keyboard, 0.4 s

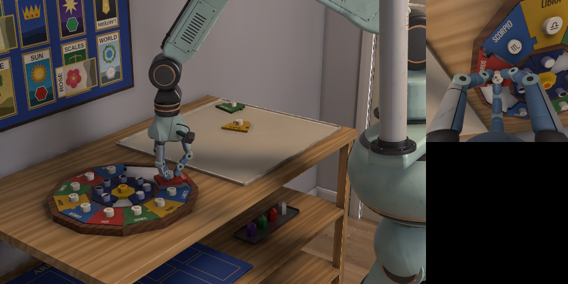R -113 656 1438, 0 100 0, -99 0 -13, 16, tips 0 -15 146, 14 8 146, -15 9 146. Base. Camera 707, 0 37 93, 100 1 0

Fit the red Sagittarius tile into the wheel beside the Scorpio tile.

> d1 f4 e1 x15
